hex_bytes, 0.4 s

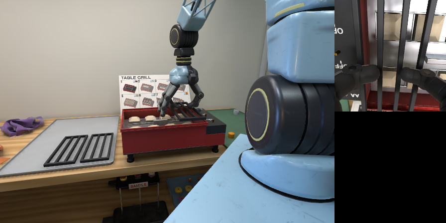R 69 206 713, 3 100 1, -98 3 -21, 29, tips 0 -28 160, 30 95 176, 0 25 161, -30 95 177. Base. Camera 372, 0 30 95, 100 0 0

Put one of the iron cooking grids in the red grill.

8038018C9800800800CC58006F089880080080080097F8DD800800800800800800
